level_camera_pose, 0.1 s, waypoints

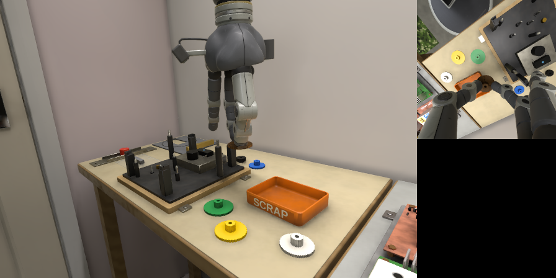R 45 101 426, -1 100 0, -13 0 99, 18, tips 0 -21 176, 30 102 174, 0 20 179, -30 97 176. Camera 1028, -2 25 97, 100 7 0
R511525357499600500487500599018t500500500i500500500m500500500r500500500

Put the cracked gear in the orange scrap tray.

R529537347500600500489500599003t500511496i500506496m500481493
